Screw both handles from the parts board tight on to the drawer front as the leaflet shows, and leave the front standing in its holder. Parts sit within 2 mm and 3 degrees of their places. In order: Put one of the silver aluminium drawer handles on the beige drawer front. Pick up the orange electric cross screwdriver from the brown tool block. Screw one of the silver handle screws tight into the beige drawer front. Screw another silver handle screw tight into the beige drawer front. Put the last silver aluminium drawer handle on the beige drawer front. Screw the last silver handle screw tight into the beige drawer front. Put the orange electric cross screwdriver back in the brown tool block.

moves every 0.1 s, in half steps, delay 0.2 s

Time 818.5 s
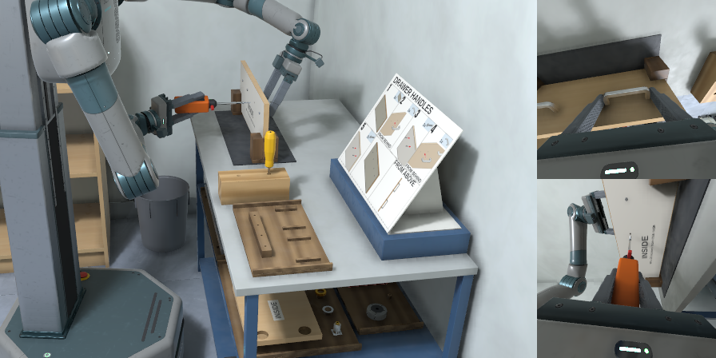C526 R451685763576488564494597525041e420690638 L502687756457590490519498402105e467607817

hold
hold
hold
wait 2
R499496498
R504496499
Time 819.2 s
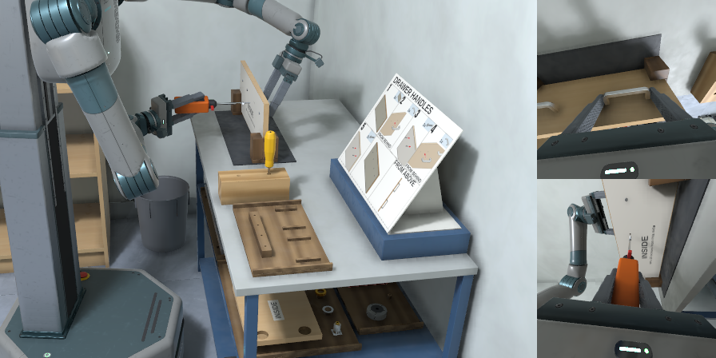C526 R451685763576488564494597525041e420690638 L502687756457590490520498402105e467607817

R508496498
R512498498501500497500 L497498497
R514498498
R515498499 L494498496
R511496501
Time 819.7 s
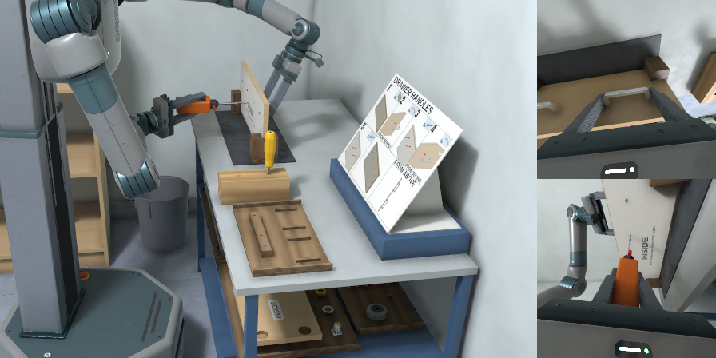C526 R453685763576487564495597525041e421690637 L502687756458590490519498402105e467607817

R506496500
hold
hold
R499496498
L497498497500498500500
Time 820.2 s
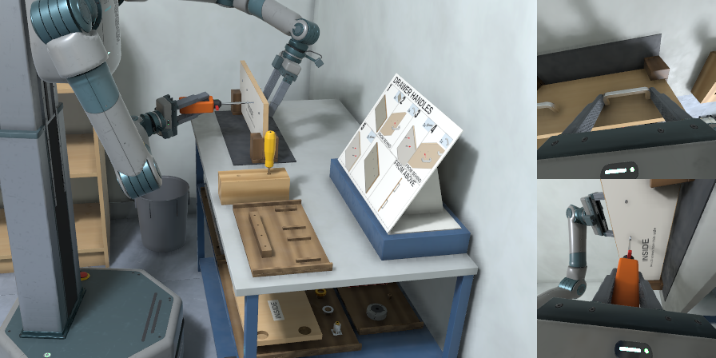C526 R455685763576487564495597525041e422690638 L501687756458590490519498402105e467607817

hold
hold
R501498497
R506498498500498500500
R511498496
R514496498500496500500
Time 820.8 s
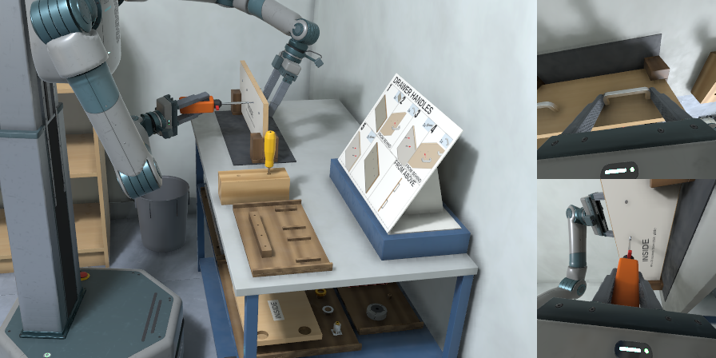C526 R456685763576487564495597525041e422690637 L501687756458590490520499402105e467607817

R514496498
R513496500
R511496501 L496500495500496500500
R509496501 L494500494498494501500
R510494499 L492500494
